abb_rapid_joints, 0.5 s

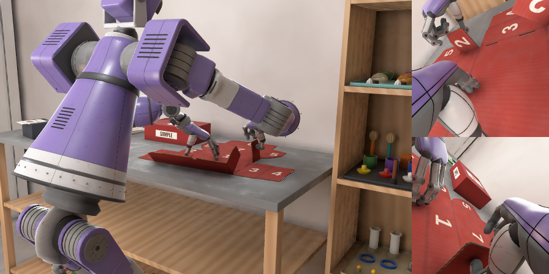R joints 83 31 -63 60 115 -41 -76, 656 -86 62, 32 30 -90, 31 86 40, 29, tips 17 16 107, 16 78 107, 6 43 74, -10 40 66. L joints 65 35 -54 99 52 -57 -1, 520 62 15, 3 -2 -100, -66 75 -4, 96, tips 15 13 123, 21 -106 124, 4 -107 125, -13 -107 122. Torso joints 439. Base. Camera -741 -844 433, 80 56 -21, 58 -82 1
T_ROB_R: MoveAbsJ [82.7,31.2,-63.2,59.9,115.2,-40.7,-76.4], vmax, fine, tool0;
T_ROB_R: g_MoveTo 29.0;
T_ROB_R: Set_thumb [16.8,16.5,107.1];
T_ROB_R: Set_index [16.0,77.5,107.2];
T_ROB_R: Set_middle [6.5,43.5,73.9];
T_ROB_R: Set_ring [-10.0,40.5,66.1];
T_ROB_L: MoveAbsJ [65.5,35.5,-54.3,98.7,52.1,-57.3,-0.7], vmax, fine, tool0;
T_ROB_L: g_MoveTo 96.0;
T_ROB_L: Set_thumb [15.1,12.9,122.8];
T_ROB_L: Set_index [21.1,-105.7,124.2];
T_ROB_L: Set_middle [3.9,-106.7,125.3];
T_ROB_L: Set_ring [-12.5,-106.8,121.6];
Set_torso [438.8];
Set_base [0.0,0.0,0.0];

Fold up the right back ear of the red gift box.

T_ROB_R: MoveAbsJ [84.4,20.3,-69.5,50.9,110.7,-38.8,-75.5], vmax, fine, tool0;
T_ROB_R: g_MoveTo 29.1;
T_ROB_R: Set_thumb [15.9,16.5,106.1];
T_ROB_R: Set_index [16.2,77.6,107.2];
T_ROB_R: Set_middle [6.5,43.8,73.6];
T_ROB_R: Set_ring [-10.0,40.4,66.2];
T_ROB_L: MoveAbsJ [64.3,35.2,-54.7,97.1,52.4,-55.1,-2.3], vmax, fine, tool0;
T_ROB_L: g_MoveTo 88.6;
T_ROB_L: Set_thumb [16.1,-7.5,126.8];
T_ROB_L: Set_middle [4.9,-101.8,126.6];
